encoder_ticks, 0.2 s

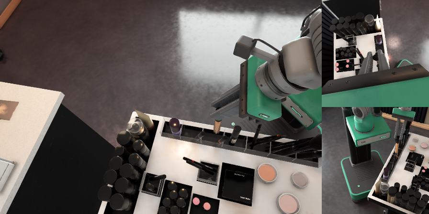R joints -36 -2 6 90 71 57 -174, 502 64 230, 40 -34 -85, -65 -76 1, 16. Torso joints 520. Camera 657 222 685, -10 -46 -88, -85 50 -16
1643,2030,2116,3066,2852,2700,71,16,520

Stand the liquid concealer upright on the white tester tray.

1738,2039,2127,3047,2671,2686,72,12,520
